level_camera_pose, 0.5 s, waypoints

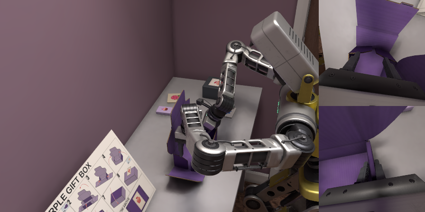R 113 919 1166, -50 83 24, 32 -8 94, 18. L 62 879 964, 0 100 0, -93 0 36, 67. Base. Camera 960, -4 55 83, 100 7 0
R528730541450583524532492594018 L516720491500600500407500536067 B500500500

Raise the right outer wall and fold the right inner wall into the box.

R528736542452583527533488594010 L515723491502600499407502536068
